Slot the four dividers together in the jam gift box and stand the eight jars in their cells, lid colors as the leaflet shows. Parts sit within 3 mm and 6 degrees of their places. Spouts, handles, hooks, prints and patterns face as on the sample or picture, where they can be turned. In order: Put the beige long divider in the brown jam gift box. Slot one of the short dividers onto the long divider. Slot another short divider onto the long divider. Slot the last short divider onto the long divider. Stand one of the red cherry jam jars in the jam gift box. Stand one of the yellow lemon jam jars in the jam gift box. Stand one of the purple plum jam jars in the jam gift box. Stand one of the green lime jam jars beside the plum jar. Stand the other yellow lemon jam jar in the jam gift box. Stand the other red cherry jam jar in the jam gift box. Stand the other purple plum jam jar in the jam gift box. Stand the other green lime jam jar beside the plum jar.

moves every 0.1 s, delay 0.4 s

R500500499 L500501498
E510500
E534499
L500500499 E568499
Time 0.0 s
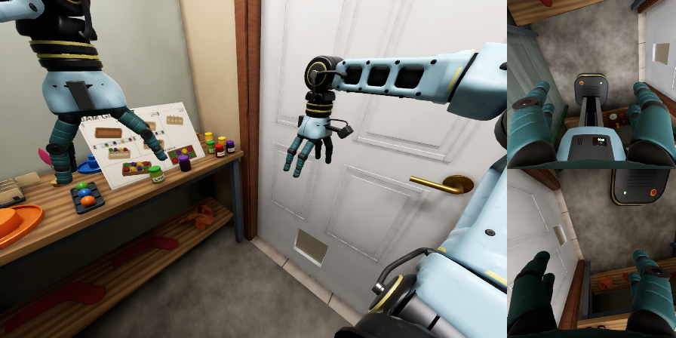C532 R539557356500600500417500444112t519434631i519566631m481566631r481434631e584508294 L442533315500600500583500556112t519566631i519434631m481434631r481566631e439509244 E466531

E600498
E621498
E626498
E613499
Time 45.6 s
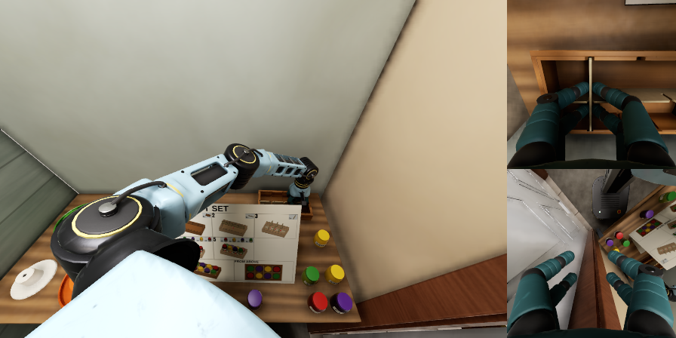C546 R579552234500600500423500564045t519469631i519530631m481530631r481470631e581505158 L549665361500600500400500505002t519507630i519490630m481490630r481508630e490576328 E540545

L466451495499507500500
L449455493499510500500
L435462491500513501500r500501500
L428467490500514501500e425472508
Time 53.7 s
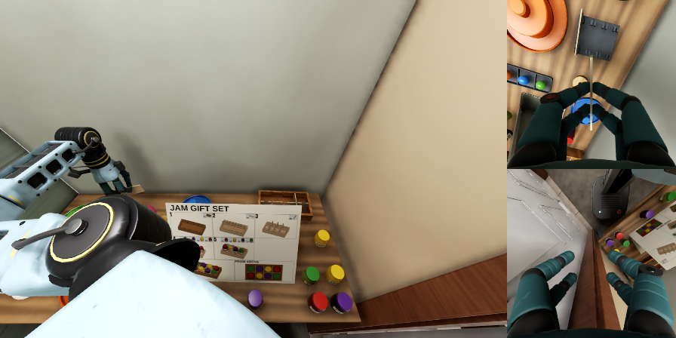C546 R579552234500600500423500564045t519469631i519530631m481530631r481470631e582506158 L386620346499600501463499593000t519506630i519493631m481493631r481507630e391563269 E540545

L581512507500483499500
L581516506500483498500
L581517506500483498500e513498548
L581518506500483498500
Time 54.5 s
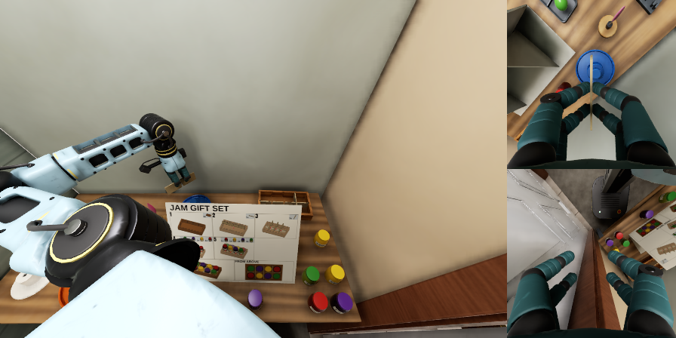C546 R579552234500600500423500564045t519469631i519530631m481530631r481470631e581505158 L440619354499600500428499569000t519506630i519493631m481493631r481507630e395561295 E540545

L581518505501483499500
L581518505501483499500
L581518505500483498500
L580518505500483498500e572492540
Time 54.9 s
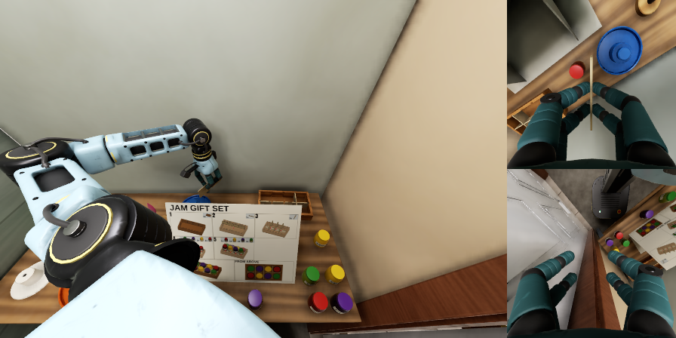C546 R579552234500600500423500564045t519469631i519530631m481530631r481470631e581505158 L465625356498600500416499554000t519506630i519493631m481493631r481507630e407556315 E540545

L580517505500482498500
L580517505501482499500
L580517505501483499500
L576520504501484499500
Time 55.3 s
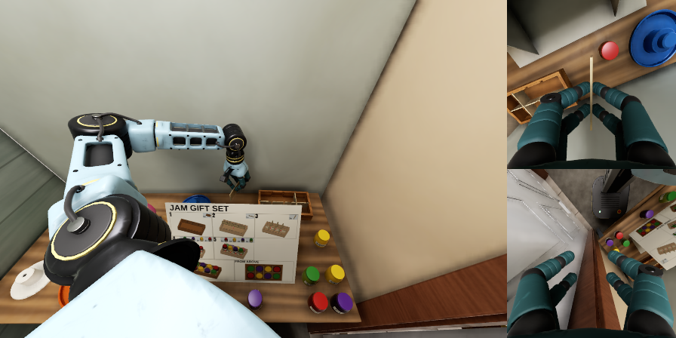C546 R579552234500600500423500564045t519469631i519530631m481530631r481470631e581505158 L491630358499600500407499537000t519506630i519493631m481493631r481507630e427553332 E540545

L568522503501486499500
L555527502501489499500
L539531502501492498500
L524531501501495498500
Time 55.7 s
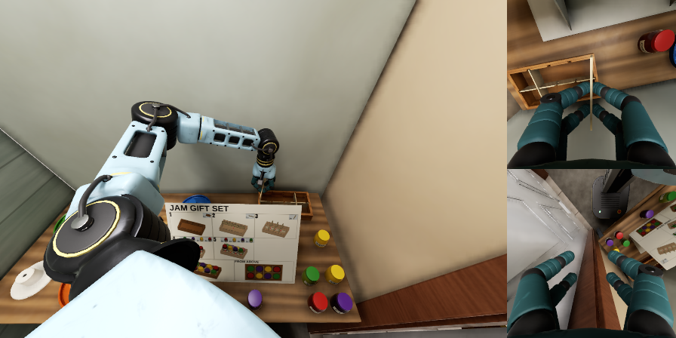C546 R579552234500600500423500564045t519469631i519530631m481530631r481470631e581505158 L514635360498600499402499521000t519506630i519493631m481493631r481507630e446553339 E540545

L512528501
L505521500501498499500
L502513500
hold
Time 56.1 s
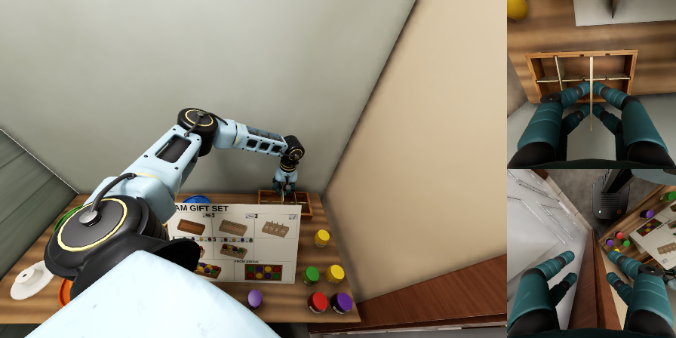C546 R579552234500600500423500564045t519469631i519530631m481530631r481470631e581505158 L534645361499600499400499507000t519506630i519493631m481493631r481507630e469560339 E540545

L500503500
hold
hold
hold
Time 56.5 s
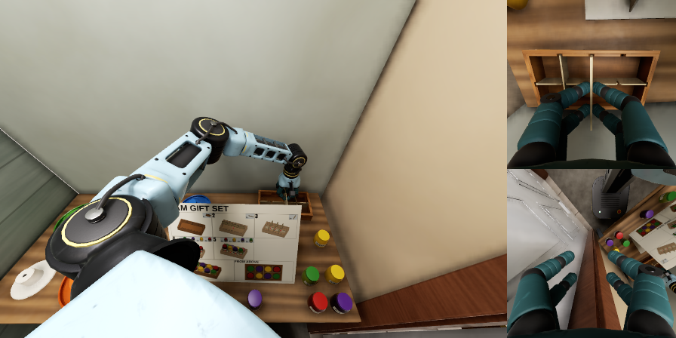C546 R579552234500600500423500564045t519469631i519530631m481530631r481470631e581505158 L536651362500600500400500504000t519506630i519493631m481493631r481507630e472563338 E540545

Lt500490495m500518490r500482490
hold
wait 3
L498500499
hold
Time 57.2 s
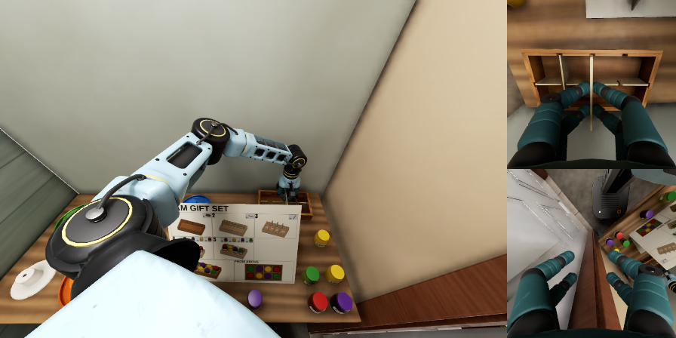C546 R579552234500600500423500564045t519469631i519530631m481530631r481470631e581505158 L536651362500600500400500504000t519507630i519493631m481493630r481507630e472563338 E540545

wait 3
L499504499
L499508499
L499511499
L499512500501500499500
L499513500
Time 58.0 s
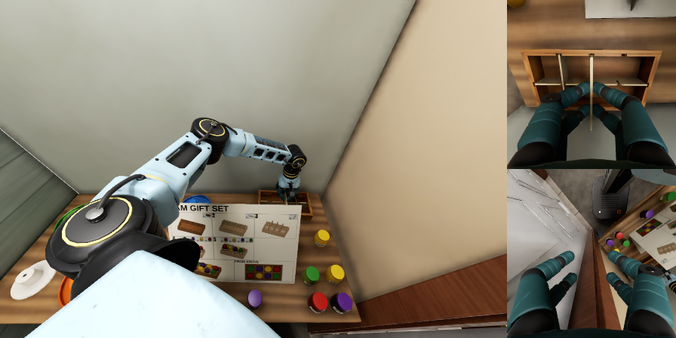C546 R579552234500600500423500564045t519469631i519530631m481530631r481470631e581505158 L536651362500600500400500504000t519507630i519493631m481493630r481507630e471563338 E540545

L499514500
L499517499
L499520500
L499521499
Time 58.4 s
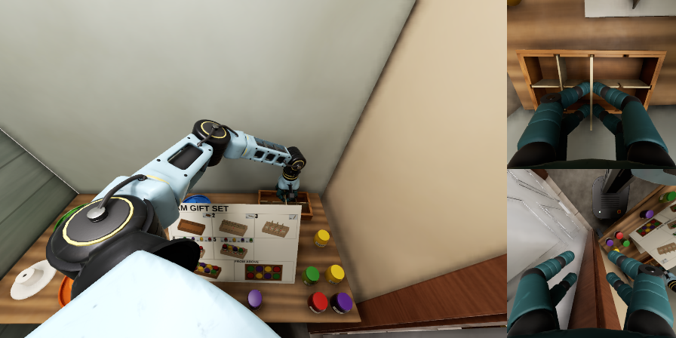C546 R579552234500600500423500564045t519469631i519530631m481530631r481470631e581505158 L536655362500600500400500504000t519507630i519493631m481493630r481507630e472565338 E540545

L499522499
L499520499
L499517500
L499514499
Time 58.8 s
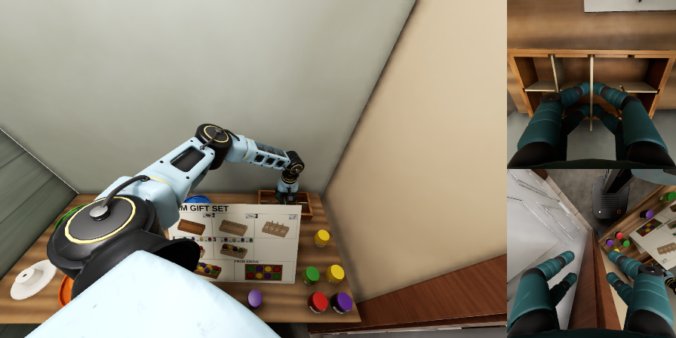C546 R579552234500600500423500564045t519469631i519530631m481530631r481470631e581505158 L536660362500600501400500504000t518507630i519493630m481493630r481507630e474568337 E540545

L499512499
L499511499
L499512499
L499512500t500488495m500517491r500483491
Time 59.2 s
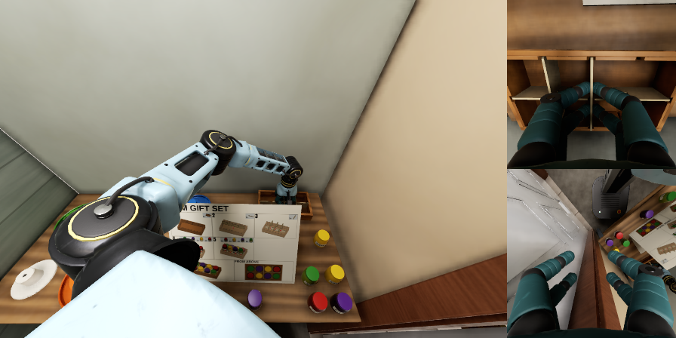C546 R579552234500600500423500564045t519469631i519530631m481530631r481470631e581505158 L536665362501600501400500504000t518507630i519493630m481493630r481507630e476572335 E540545

hold
L498509499
L498506499
L498503499
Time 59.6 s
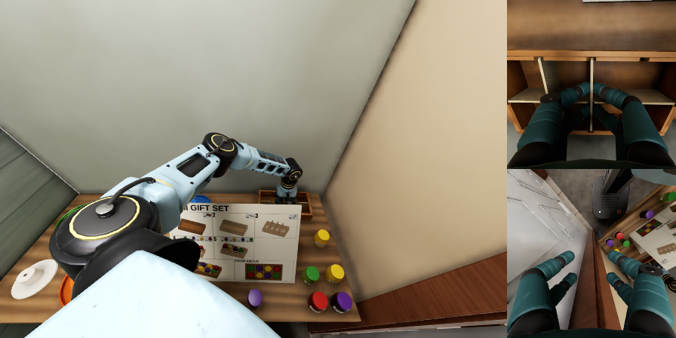C546 R579552234500600500423500564045t519469631i519530631m481530631r481470631e581506159 L536667363501600501400501504000t518507630i519494630m481494630r481507630e477572336 E540545

L499502499
hold
L499502499
hold
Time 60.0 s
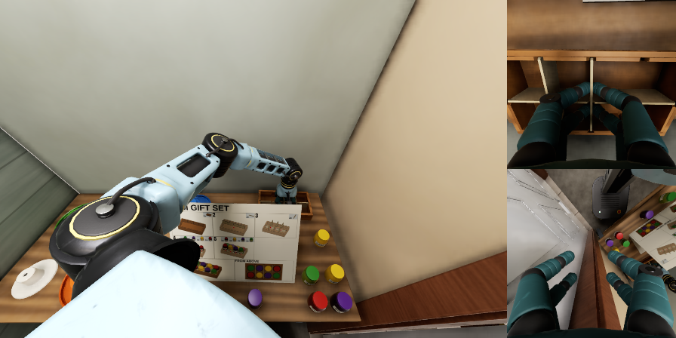C546 R579552234500600500423500564045t519469631i519530631m481530631r481470631e581506158 L536666362501600501400501504000t518507630i519493630m481493630r481507630e476572336 E540545

hold
L499501500t500494497i500509496m500509496r500491496
L499500499t500500499i500501500m500500499r500500499
L499495499t500502500i500498500m500498500r500502500
L499488499t500504500i500496500m500496500r500504500
L499477500t500506500i500494499m500494500r500506500
L498467500500501500500t500506500i500494500m500494500r500506500e489476507
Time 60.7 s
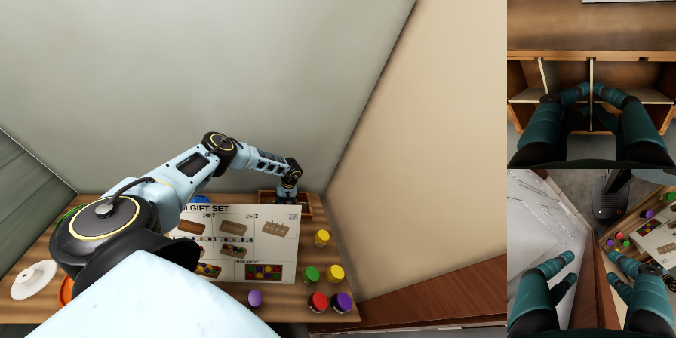C546 R579552234500600500423500564045t519469631i519530631m481530631r481470631e581505158 L536666362501600501400501504000t518507630i519492630m481492630r481507630e476572335 E540545

L491457499500502500500t500504501r500504501
L480451497499504500500i500498501
L461455495499508501500
L443462492499512501500
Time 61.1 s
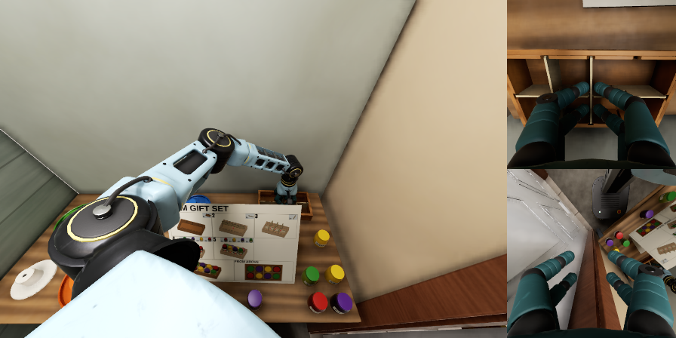C546 R579552234500600500423500564045t519469631i519530631m481530631r481470631e581505158 L536660362501600501400501504010t518513630i519487630m481487630r481513630e473568337 E540545

L430472490500515501500m500500501
L424478489499517500500
L421482489499517501500
L420483489499517501500
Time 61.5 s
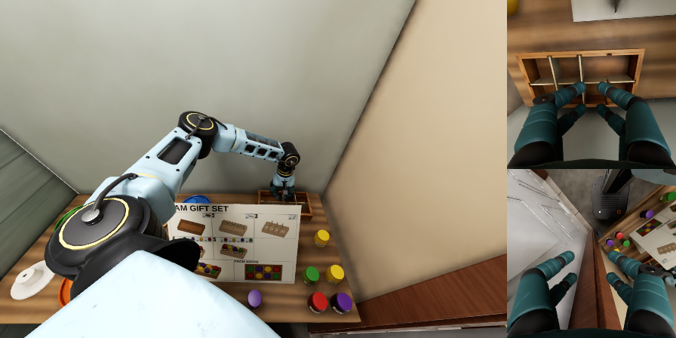C546 R579552234500600500423500564045t519469631i519530631m481530631r481470631e581506158 L526645361500600501401500512014t518515631i519485631m481485631r481515631e459558340 E540545

L420483489499517501500
L420483488499517501500
L420484488499517501500
L420484488499517501500
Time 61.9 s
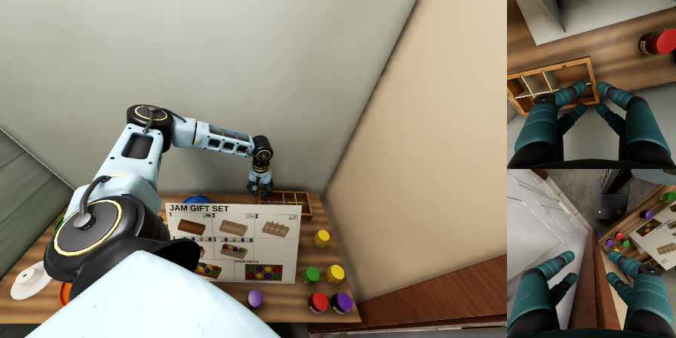C546 R579552234500600500423500564045t519469631i519530631m481530631r481470631e581506158 L501638358501600501405501530014t518515631i519485631m481485631r481515631e433554335 E540545

L420484489500517501500e445513437
L420483489500517501500e452516432
L420483489500518501500
L420484488499518502500
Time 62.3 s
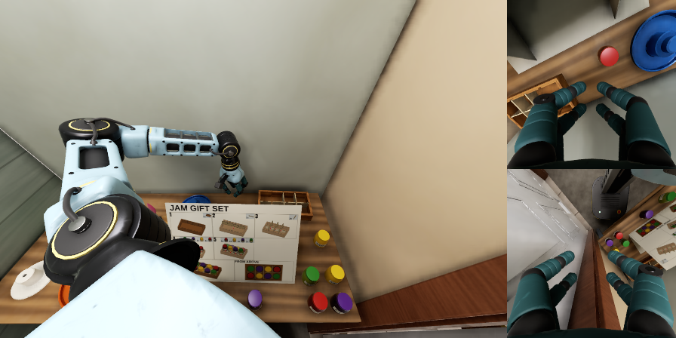C546 R579552234500600500423500564045t519469631i519530631m481530631r481470631e581506158 L475632354501600500412501548014t518515631i519485631m481485631r481515631e410556319 E540545

L420484489499517502500
L420484489499517502500e484505442
L419485488500517502500e489504444
L419489487500518501500e493502449
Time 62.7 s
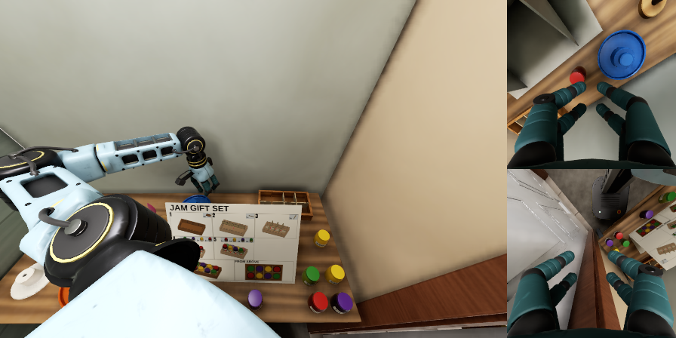C546 R579552234500600500423500564045t519469631i519530631m481530631r481470631e582505158 L450626351502600500423501564014t518515631i519485631m481485631r481515631e396560297 E540545

L418495485500518501500e496498454
L419502484500518501500e498496460
L420510482500518502500e500497467
L422518481500519502500e501499473
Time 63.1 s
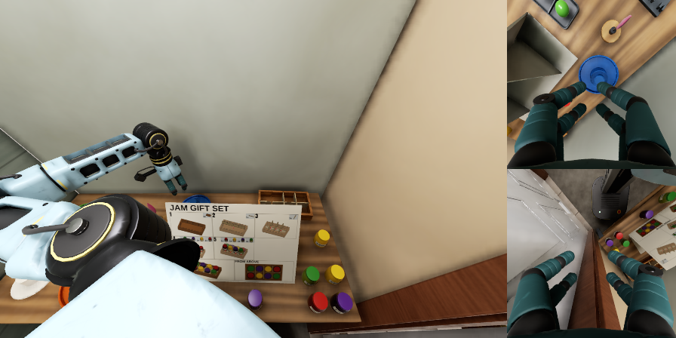C546 R579552234500600500423500564045t519469631i519530631m481530631r481470631e581505158 L424621347501600500437500578014t518515631i519485631m481485631r481515631e391562278 E540545

L425527478500519502500e502501478
L429535477500518501500e501493485
L432541476500518501500e499481496
L435544476500517501500e497472508
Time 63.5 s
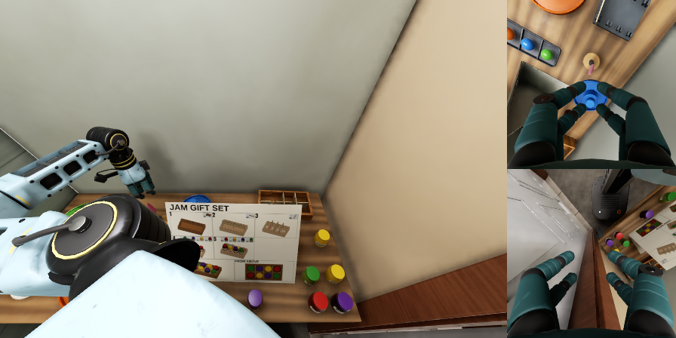C546 R579551234500600500423500564045t519469631i519530631m481530631r481470631e581505158 L398622342501600500454500589014t518515631i519485631m481485631r481515631e391561266 E540545

L441544478500515502500e498481514
L449543481500512502500
L462541486501509502500
L474539489501507502500
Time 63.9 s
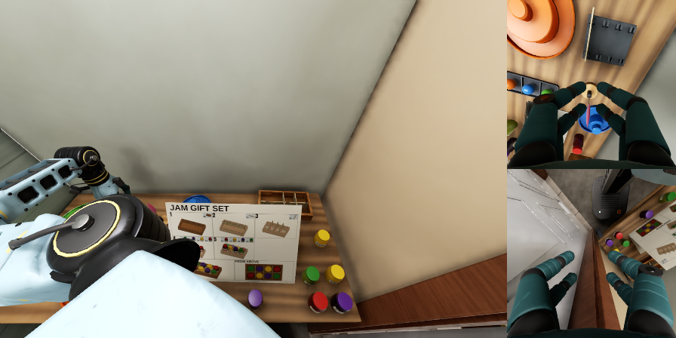C546 R579552234500600500423500564045t519469631i519530631m481530631r481470631e582506158 L377635335502600499474501596014t518515631i519485631m481485631r481515631e391557264 E540545

L485532494
L492526496
L496517499500501501500
L498510499
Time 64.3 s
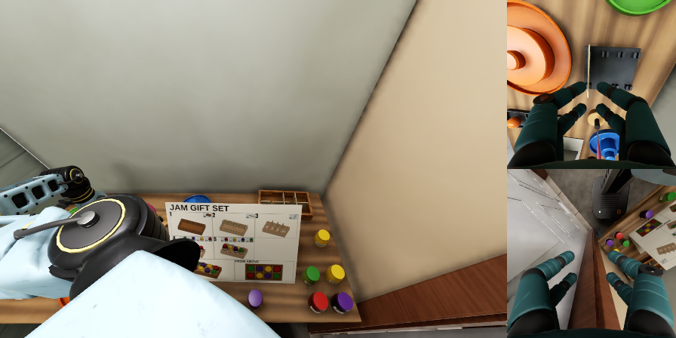C546 R579552234500600500423500564045t519469631i519530631m481530631r481470631e582505158 L363649329501600500485501599014t518515631i519485631m481485631r481515631e391558268 E540545

hold
hold
hold
hold
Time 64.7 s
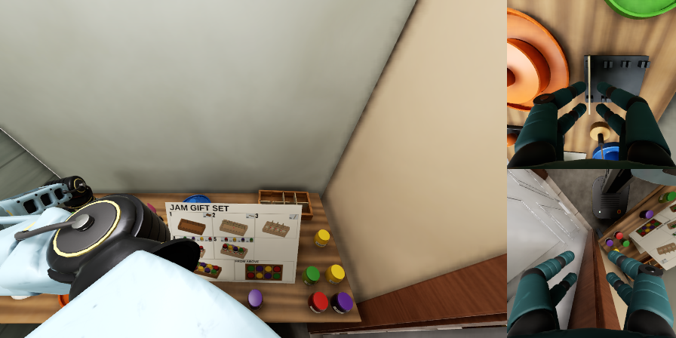C546 R579552234500600500423500564045t519469631i519530631m481530631r481470631e581505158 L361655328500600500487500599014t518515631i519485631m481485631r481515631e391562270 E540545

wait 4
L501501500
hold
L502501500
hold
hold
hold
L501507499
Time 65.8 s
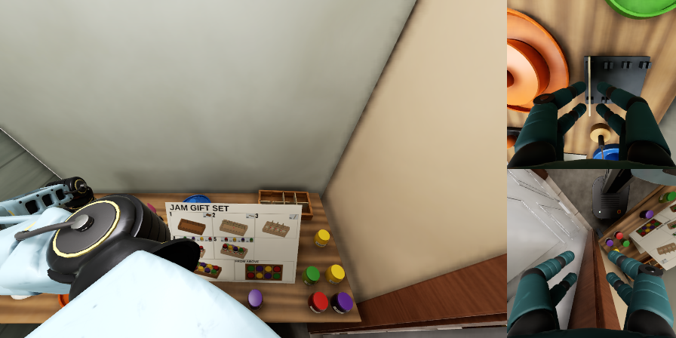C546 R579552234500600500423500564045t519469631i519530631m481530631r481470631e581505158 L361656328500600500487500599014t518515631i519485631m481485631r481515631e391562270 E540545

L502513498
L502517498
L501517498t500495500i500505500m500506500r500495500
L501517499
L500516499t500495500i500505500m500506500r500494500
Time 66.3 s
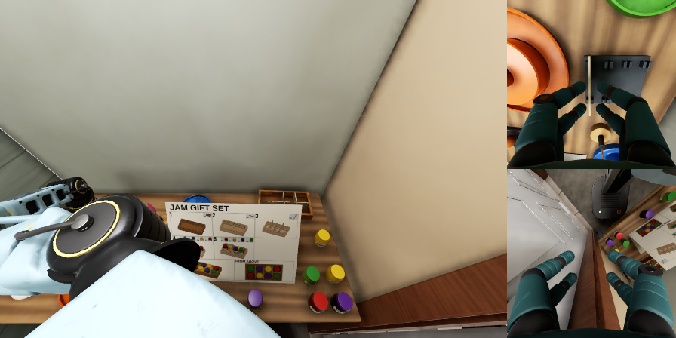C546 R579552234500600500423500564045t519469631i519530631m481530631r481470631e581505158 L361657328500600500487500599014t518515631i519485631m481485631r481515631e391562271 E540545

L501512499t500495500i500505500m500506500r500494500
Lt500495500i500505500m500506500r500494500
Lt500495500i500505500
Lt500497498i500504498m500505497r500495497
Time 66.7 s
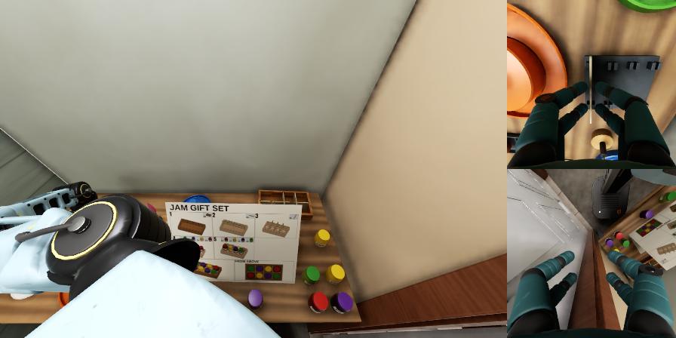C546 R579552234500600500423500564045t519469631i519530631m481530631r481470631e582505158 L362662328500600500487500599006t518511631i519489631m481489632r481511631e392565272 E540545

Lt500493496i500511494m500513493r500488494
Lt500489494i500518490m500520489r500482490
Lt500488494i500519490m500520489r500481490
hold
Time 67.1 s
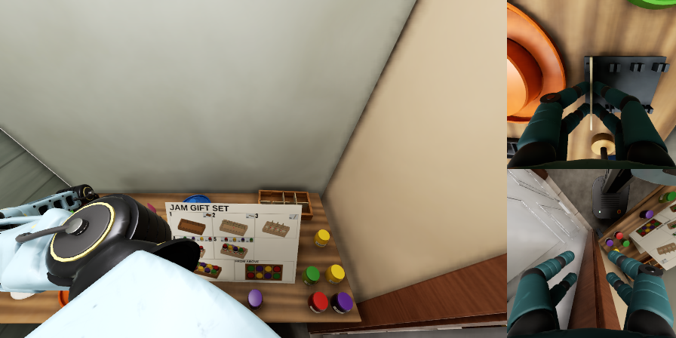C546 R579552234500600500423500564045t519469631i519530631m481530631r481470631e581505158 L362664328500600500487500599000t518507632i519491632m481492632r481508632e392566273 E540545

L500494500e500498496
L500481500e499490490
L500465500500499500500e497482487
L501451500
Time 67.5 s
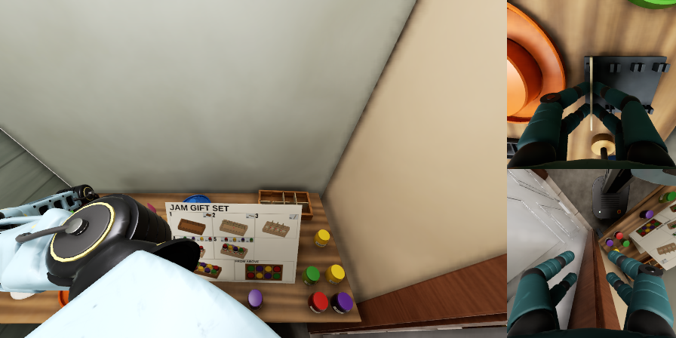C546 R579552234500600500423500564045t519469631i519530631m481530631r481470631e581505158 L362664328500600500487500599000t518506631i519493631m481493631r481507631e392566273 E540545

L502442502500498500500
Re501500500 L505437505500497500500e499458490
L511435511500494500500
L518432518500491499500
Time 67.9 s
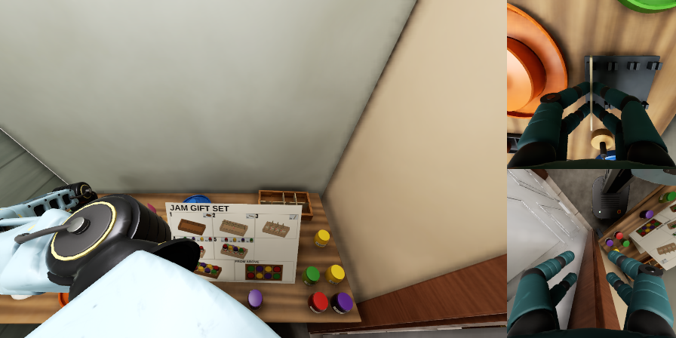C546 R579552234500600500423500564045t519469631i519530631m481530631r481470631e582505158 L362657328500600500487500599000t518506630i519493631m481493631r481507631e391561269 E540545

L525432523500488499500
L532432525500486499500
L541436525500484499500e504475502
L550441522500483499500e504479502
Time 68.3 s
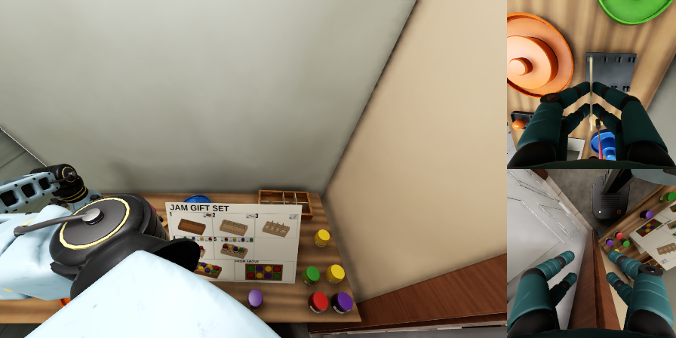C546 R579552234500600500423500564045t519469631i519530631m481530631r481470631e582506158 L364637330499600500482500598000t518506630i519493631m481493631r481507631e391548266 E540545

L558448518500483499500e503486501
L565454514500483499500e503487502
L570460511500483499500e503488505
L574466509500484499500e503488509
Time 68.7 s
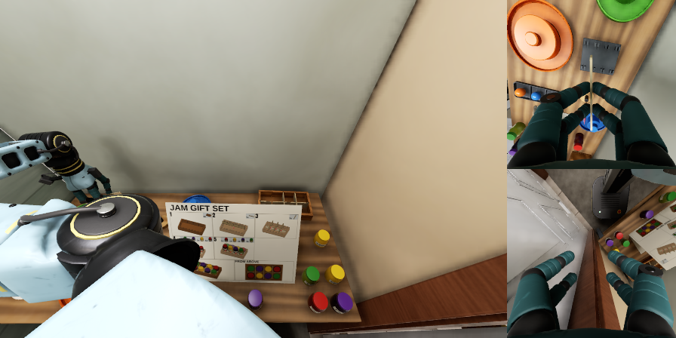C546 R579552234500600500423500564045t519469631i519530631m481530631r481470631e582506158 L374615338500600501467499594000t518506630i519493631m481493631r481507631e392539266 E540545

L577473507499484499500e503489515
L579480507499483499500e503490522
L581488507499483499500e502494529
L582495507500483499500
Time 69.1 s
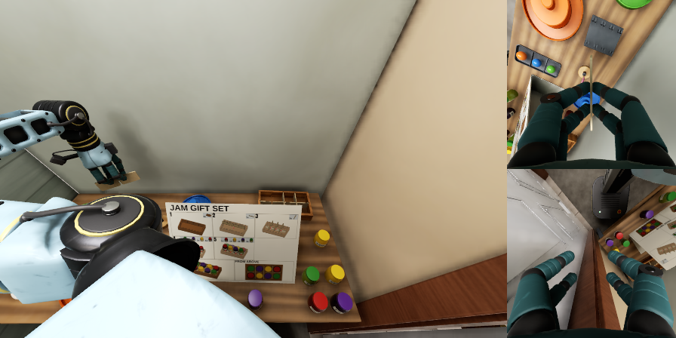C546 R579552234500600500423500564045t519469631i519530631m481530631r481470631e582506158 L395599343499600501449499586000t518506630i519493631m481493631r481507631e393534267 E540545

L582502507500484499500
L582507507500484498500
L582512507500484498500
L582516507500483498500
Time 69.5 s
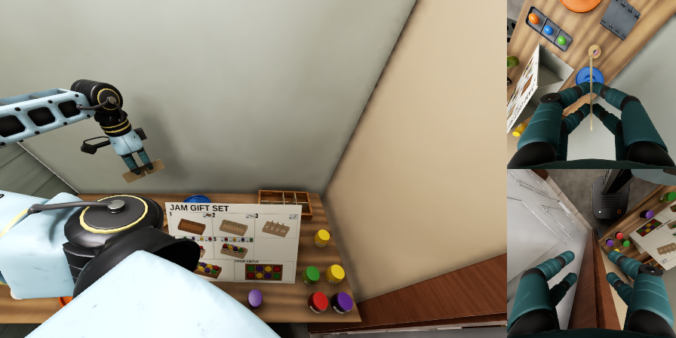C546 R579552234500600500423500564045t519469631i519530631m481530631r481470631e582506158 L420592346499600500434499575000t518506630i519493631m481493631r481507631e394532276 E540545

L581521506500483498500
L580525506500483498500
L578529506500483498500
L577533506500483499500
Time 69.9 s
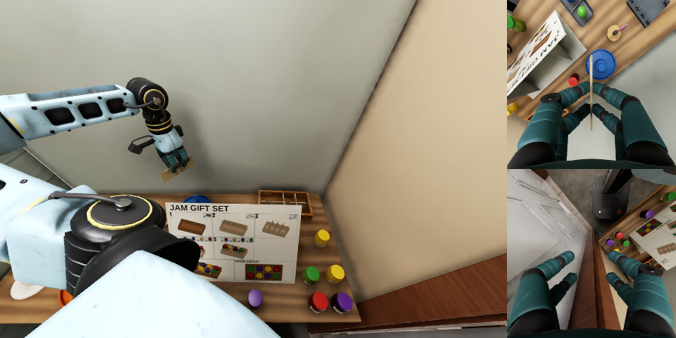C546 R579552234500600500423500564045t519469631i519530631m481530631r481470631e582506158 L446594349499600500422499562000t518506630i519493631m481493631r481507631e398534294 E540545

L575537506501483499500
L573541505501484499500
L570545505501484499500r500481489
L569547506501484499500
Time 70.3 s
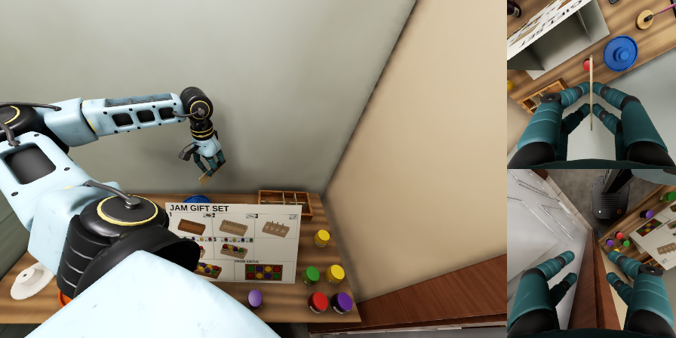C546 R579552234500600500423500564045t519469631i519530631m481530631r481470631e582506158 L472602351499600500412499547000t518506630i519493631m481493631r481507631e408548316 E540545

L567549508501483499500
L565551512501483499500
L557552515501484499500
L546551519501487499500
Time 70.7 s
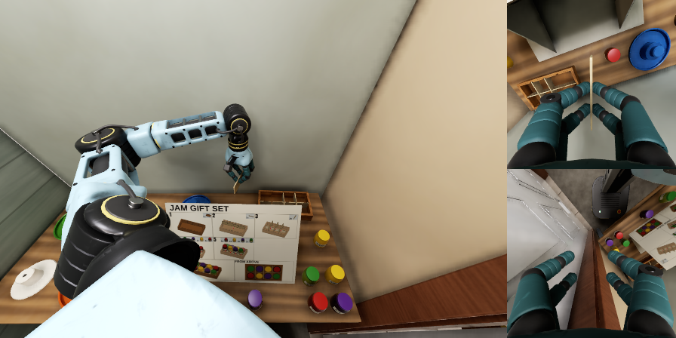C546 R579552234500600500423500564045t519469631i519530631m481530631r481470631e581506158 L495615354499600499405499530000t518506630i519493631m481493631r481507631e426569329 E540545

L532549518501490499500
L519546514
L509540508501496500500
L504532503
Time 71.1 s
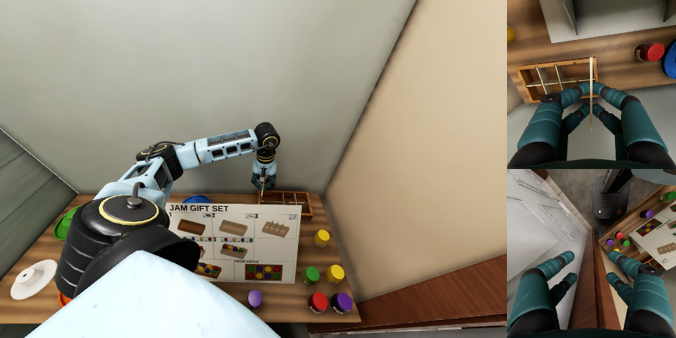C546 R579552234500600500423500564045t519469631i519530631m481530631r481470631e581506158 L515631358500600499401500512000t518506630i519493631m481493631r481507631e445581332 E540545

L501523501
L500514500501500499500
L500508499
hold
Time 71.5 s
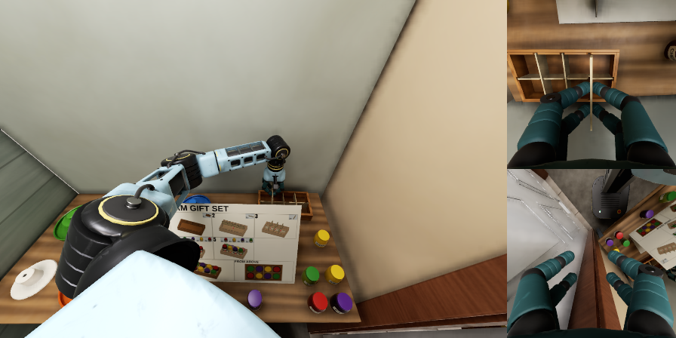C546 R579552234500600500423500564045t519469631i519530631m481530631r481470631e581506158 L521646363500600499400500504000t518506630i519493631m481493631r481507631e453586331 E540545

hold
hold
hold
hold
